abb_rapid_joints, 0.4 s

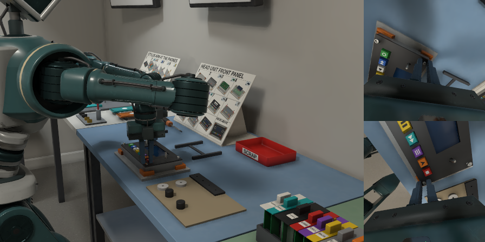R joints 84 52 -100 131 -103 82 14, 323 -175 59, 0 -1 -100, 91 -41 0, 13. L joints 83 13 -94 82 84 -83 -16, 474 8 52, -1 0 -100, 100 7 -1, 13. Torso joints 386. Base. Camera -311 -1129 507, 61 75 -27, 78 -63 0
T_ROB_R: MoveAbsJ [83.8,52.5,-99.6,131.3,-102.7,82.0,14.3], vmax, fine, tool0;
T_ROB_R: g_MoveTo 12.7;
T_ROB_L: MoveAbsJ [82.5,13.3,-94.4,82.4,83.9,-83.0,-16.4], vmax, fine, tool0;
T_ROB_L: g_MoveTo 12.7;
Set_torso [385.6];
Set_base [0.0,0.0,0.0];

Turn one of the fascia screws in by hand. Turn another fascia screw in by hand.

T_ROB_R: MoveAbsJ [86.6,52.2,-102.6,131.3,-101.6,79.9,-37.8], vmax, fine, tool0;
T_ROB_L: MoveAbsJ [81.4,13.6,-92.7,82.9,82.5,-84.0,36.0], vmax, fine, tool0;
Set_torso [384.7];
Set_base [-0.1,0.0,0.0];
